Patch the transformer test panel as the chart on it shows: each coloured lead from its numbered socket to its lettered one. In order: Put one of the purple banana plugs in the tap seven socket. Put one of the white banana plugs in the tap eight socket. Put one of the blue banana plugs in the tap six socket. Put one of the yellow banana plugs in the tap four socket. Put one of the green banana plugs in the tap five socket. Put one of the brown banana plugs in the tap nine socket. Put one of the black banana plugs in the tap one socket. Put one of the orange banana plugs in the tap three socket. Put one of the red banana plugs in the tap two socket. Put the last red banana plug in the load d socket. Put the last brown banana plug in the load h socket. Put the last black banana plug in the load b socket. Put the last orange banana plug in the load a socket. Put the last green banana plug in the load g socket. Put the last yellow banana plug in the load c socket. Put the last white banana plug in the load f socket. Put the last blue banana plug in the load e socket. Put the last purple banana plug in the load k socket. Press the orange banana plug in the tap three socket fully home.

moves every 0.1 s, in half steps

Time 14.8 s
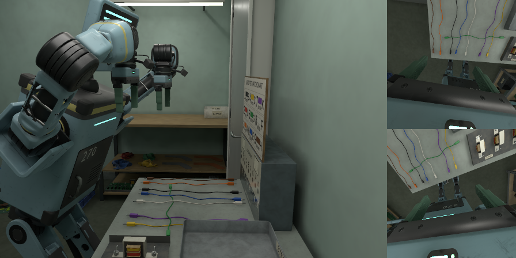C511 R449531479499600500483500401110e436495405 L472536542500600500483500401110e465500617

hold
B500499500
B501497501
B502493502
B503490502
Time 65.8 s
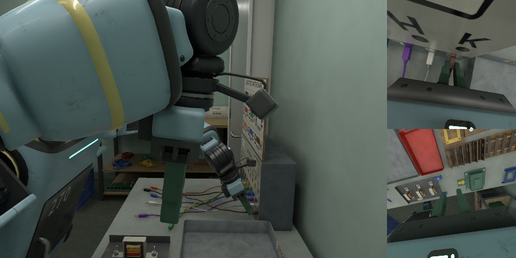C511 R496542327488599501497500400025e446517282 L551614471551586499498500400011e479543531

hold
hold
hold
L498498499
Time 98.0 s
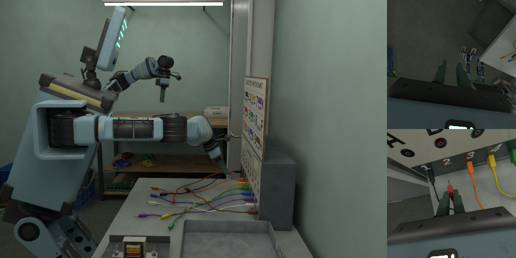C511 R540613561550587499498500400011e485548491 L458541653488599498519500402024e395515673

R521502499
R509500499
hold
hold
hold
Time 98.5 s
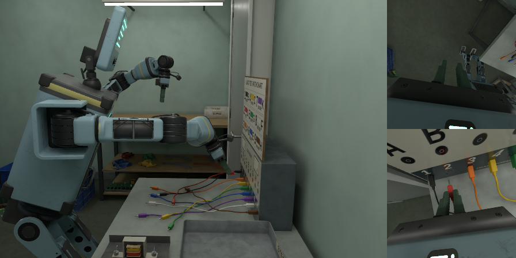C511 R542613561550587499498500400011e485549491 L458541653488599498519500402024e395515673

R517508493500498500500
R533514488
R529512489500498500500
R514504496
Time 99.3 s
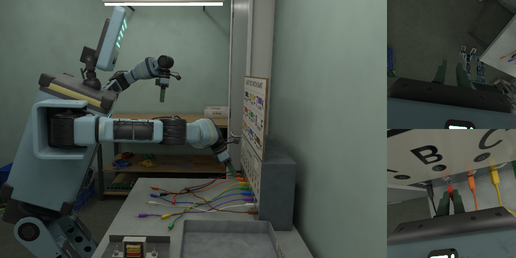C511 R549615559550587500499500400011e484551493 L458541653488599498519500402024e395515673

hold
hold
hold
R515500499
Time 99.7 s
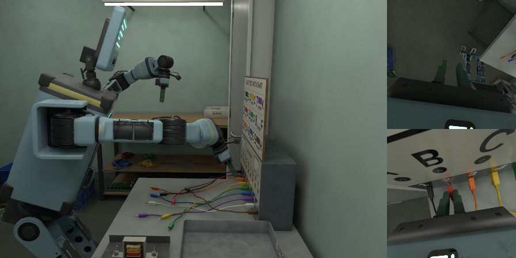C511 R549615559550587500499500400011e484551493 L457541653488599498519500402024e395515673

R523500499
R528500499
R534500499
R532500498
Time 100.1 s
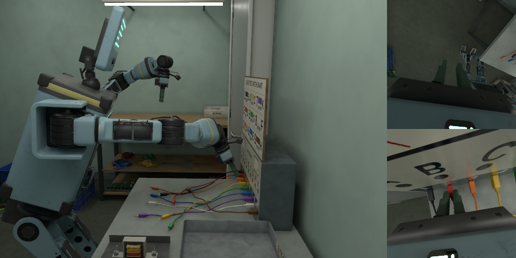C511 R551615559548588499499500400011e483552496 L457541653488599498519500402024e395515673

R524500497
R513500498
R503500499
R501500498
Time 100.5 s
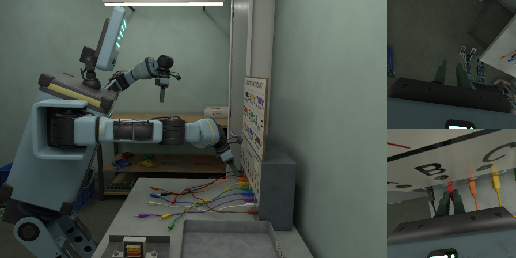C511 R551615559549587499499500400011e484551495 L458541653488599498519500402024e395515673

hold
hold
hold
R501500498499500497511
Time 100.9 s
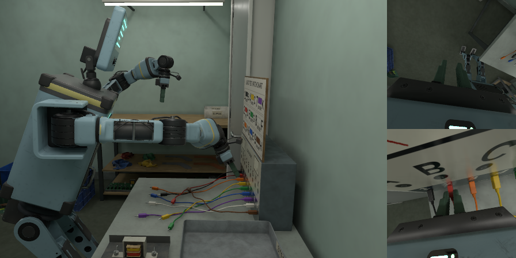C511 R551615559550587500499500400011e484551495 L458541653488599498519500402024e395515673

hold
R499500502
hold
R497498501
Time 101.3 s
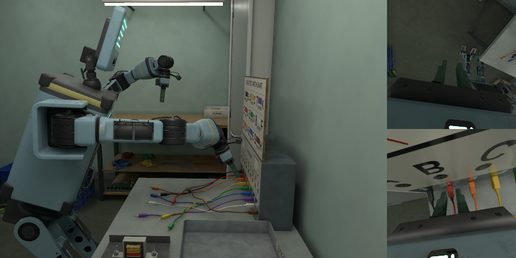C511 R551615559550586499499500400022e484551495 L458541653488599498519500402024e395515673

R483486501
R467472498500500500503
R450456486501500504500
R442446466501498509500
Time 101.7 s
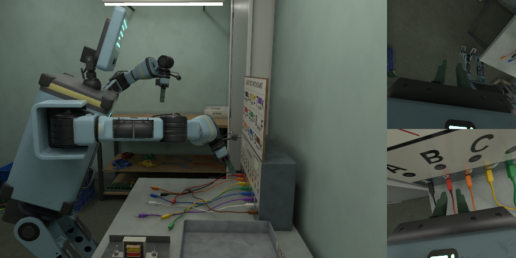C511 R545610558550587499499500400022e485547489 L458541653488599498519500402024e395515673

R441436436500496513500
R445434412498494518500
R446430402499494521500
R444430401499494521500
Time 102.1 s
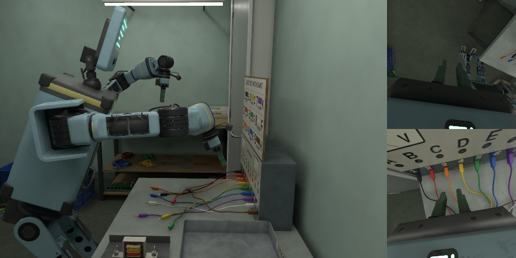C511 R533596541540592501503500400025e486537467 L458541653488599498519500402024e395515673

R444430401499494523500
R445430400499494523500
R445430400499494523500e468466405
R445430400497494522500e464468412
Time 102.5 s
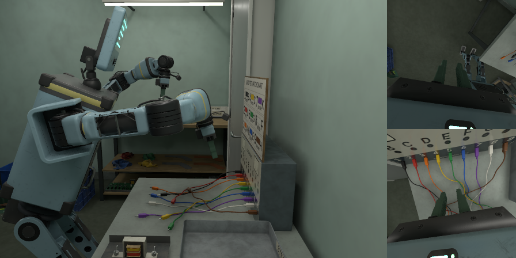C511 R521581520526597502507500400025e481530446 L458541653488599498519500402024e395515673

R444428401497494522500e460474417
R444428401497494522500e458480423
R444428401497494522500e455480426
R445430400497494522500e450484433
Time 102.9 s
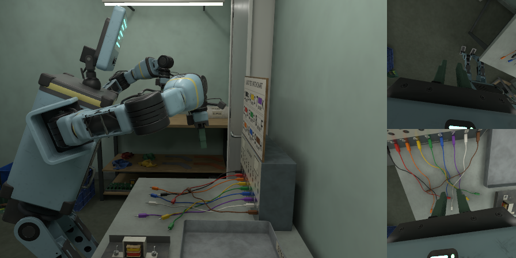C511 R509565499511599501511500401025e472525429 L458541653488599498519500402024e395515673

R445430400497494522500e451486438
R445432400497492522500e446482440
R445426404498492520500e445470450
R450436410496494520500e445470457
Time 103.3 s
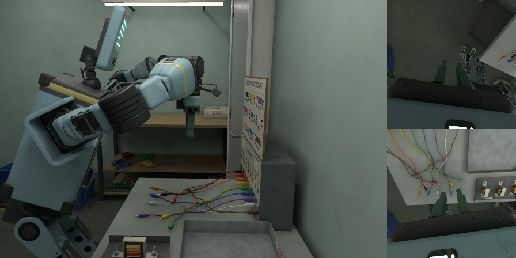C511 R498551478497600500516500401025e460521416 L458541653488599498519500402024e395515673

R461450428497496516500e459482470
R473464453499496510500e473488480
R487484477
R496492492499500504500
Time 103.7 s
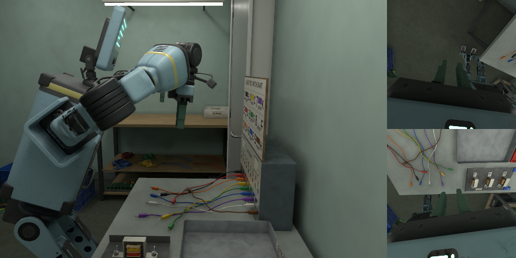C511 R491542467490599498519500402025e454518412 L458541653488599498519500402024e395514673

hold
R502500501
hold
hold
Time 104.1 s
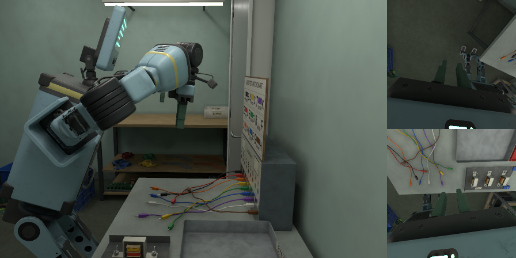C511 R491543467488599498518500402025e454518412 L458541653488599498519500402024e395515673

B501498499
B503494496
B506488492
B509482488
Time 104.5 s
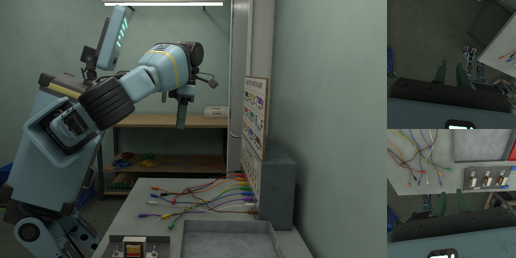C511 R492542463488599498517500401025e454518409 L462541649488599498517500401024e398515671

B512476484
B514471481
B516467478
B517465477
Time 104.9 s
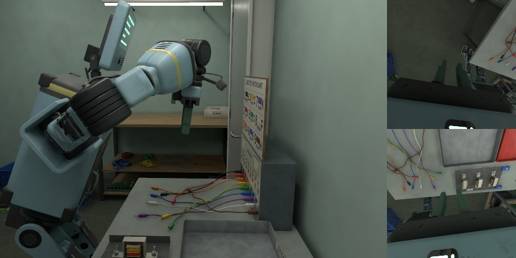C511 R497542444488599498511500401025e455518394 L477541632488599499511500401024e413515659

B518465476
B517465476
B516466477
B515468479
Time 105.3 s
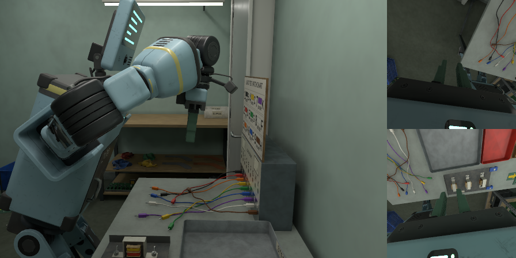C511 R500543423488599499504500400025e455518376 L494541611488599500504500400024e432515642

B514472481
B512476484
B509482488
B506488492
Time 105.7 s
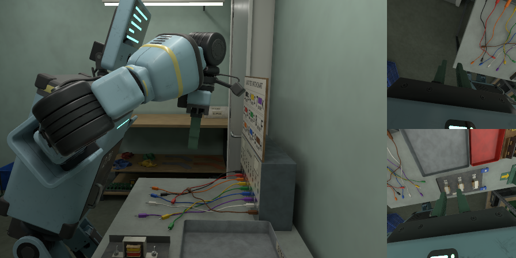C511 R502543408488599500500500400025e454518363 L504541597488599500500500400024e445515630

hold
hold
hold
hold
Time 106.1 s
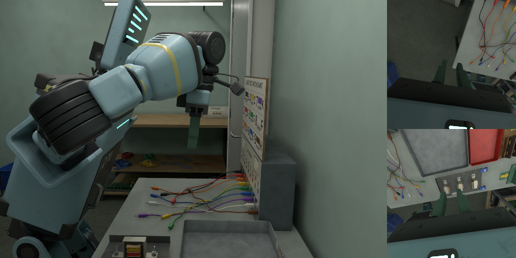C511 R502542409488599500499500400025e454518361 L504541597488599500500500400024e446515629

hold
hold
hold
hold
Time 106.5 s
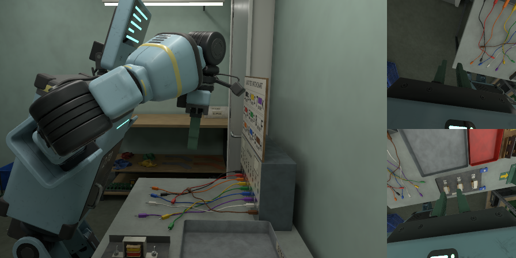C511 R502543408488599500499500400025e454518361 L504541597488599500499500400024e446515629

L496512486499510496500
L492524466501520492500
L485542442498534487500
L478556425496546482500e496534513
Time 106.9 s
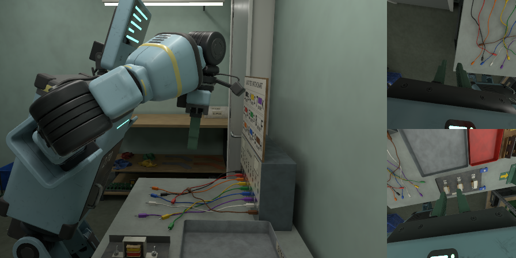C511 R502543408488599500499500400025e454518361 L502548588496600501481500402024e445517630

L474566412494556479500e496534513
L474570405492560479500e497526509
L476572401488560479500e500522506
L474574401485560480500e506518502
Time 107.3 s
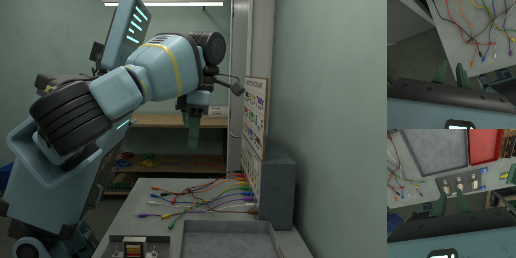C511 R502543408488599500499500400025e454518361 L496563568510599493441501419024e445523632

L473572403482560484500
L473572403480562485500
L476574401479562487500
L476572401479560487500
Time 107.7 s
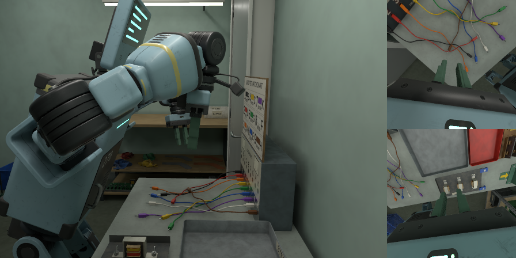C511 R502543408488599500499500400025e454518361 L491579547514596475412500453024e449527631

L474570401476560490500e546520482
L474572401475560492500e557518475
L477576404477556494500
L480582409480548498500
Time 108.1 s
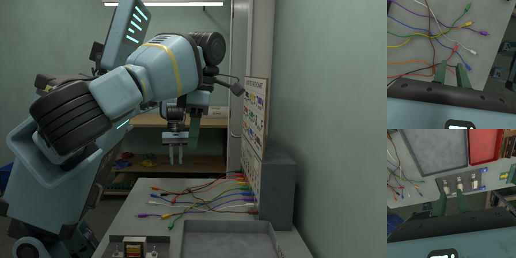C511 R502543408488599500499500400025e454518361 L485595526503590456400500493024e461531626

L485586419485536499500
L490588434489522501500
L495572452494512500500
L497550472
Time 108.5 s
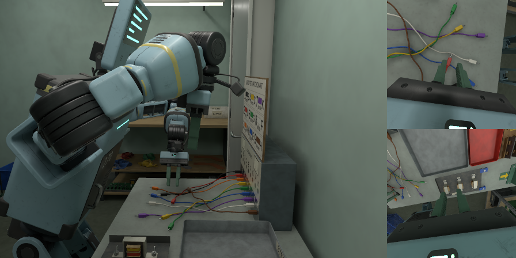C511 R502543408488599500499500400025e454518361 L483611514496587450400500509024e475541616

L500526487e516510484
L501510496e506500494
Le501500498
hold
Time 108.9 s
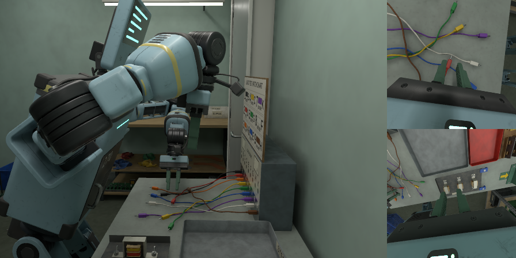C511 R502542408488599500499500400025e454518361 L483613513496587450400500508024e477543614

hold
hold
hold
L506518502504510501493
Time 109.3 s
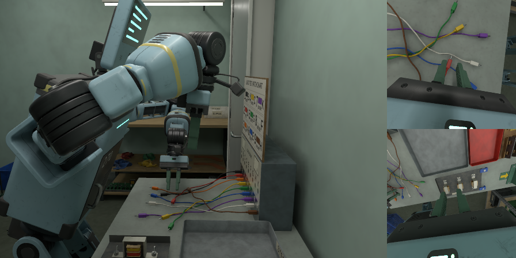C511 R502543408488599500499500400025e454518361 L483613513496587450400500509023e477543614

L509534503506522500491
L508544501506520500500
L503542497504510499500
L501532498
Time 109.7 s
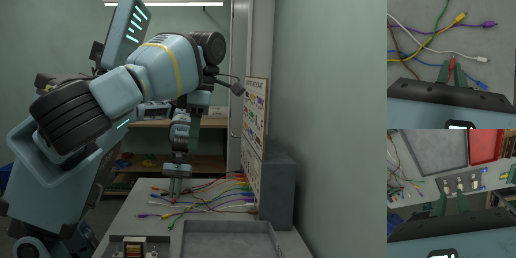C511 R502543408488599500499500400025e454518361 L484622513490589455402500520015e480546610

L500520500500500500485e506504494
L500512500500500500500e504500495
L497518501
L499506497501500503505
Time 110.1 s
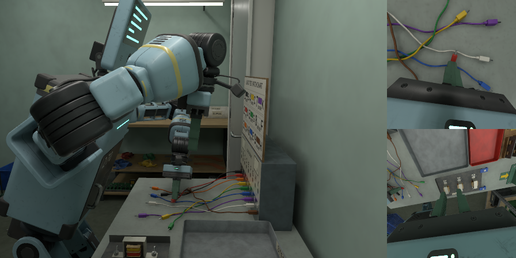C511 R502543408487599500499500400025e454518361 L485624513491588454402500520000e481546610

R498496499
L500496500500500500500
hold
hold
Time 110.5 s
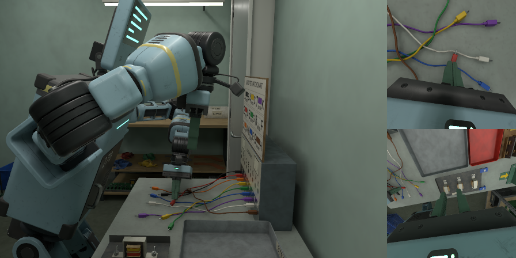C511 R502543408488599500499500400025e454518361 L485623513491588454402500520000e481546610

L501480503498504499508
L498460506496506501525
L497452509496506501500
L495458509496504501500
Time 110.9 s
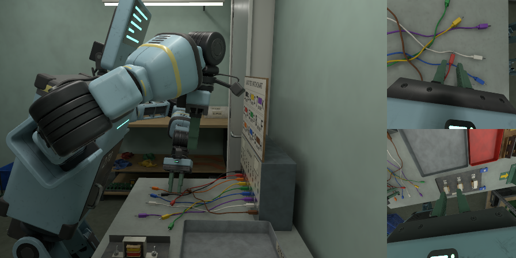C511 R502543408488599500499500400025e454518361 L484615514489587452403500523025e478543612

L498474506497502501500
hold
hold
hold
hold
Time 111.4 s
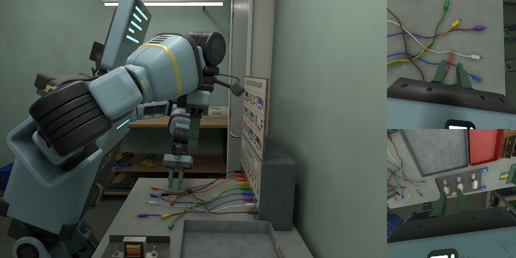C511 R502543408488599500499500400025e454518361 L484613515488587452403500524025e477542614

L498520493504506499500
L499540485511510497500e536504461
L499550483509510497500e535512459
L501544485505506497500e522520471
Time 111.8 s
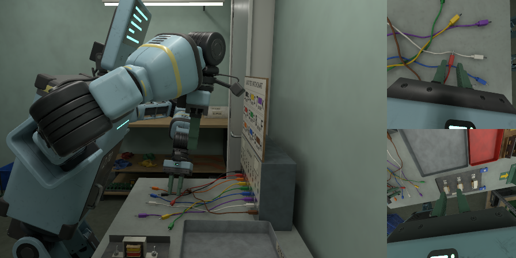C511 R502543408488599500499500400025e454518361 L484620513487589457404500529025e482543608

L498536493e512518483
L498526499
L500512500
hold
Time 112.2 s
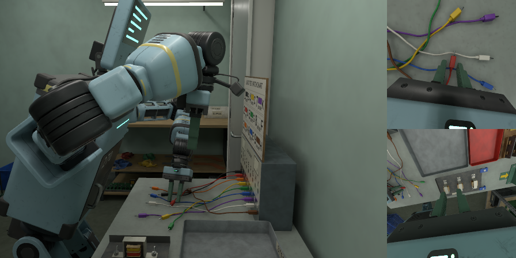C511 R502543408488599500499500400025e454518361 L484625512487590458405500530025e484546606

hold
hold
L499504502500500500475
hold
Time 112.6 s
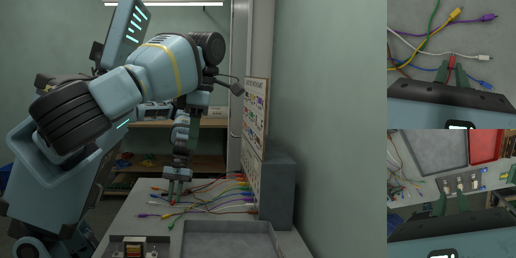C511 R502543408488599500499500400025e454518361 L483625512486590458405500530014e484546606

hold
hold
hold
hold
L504482499
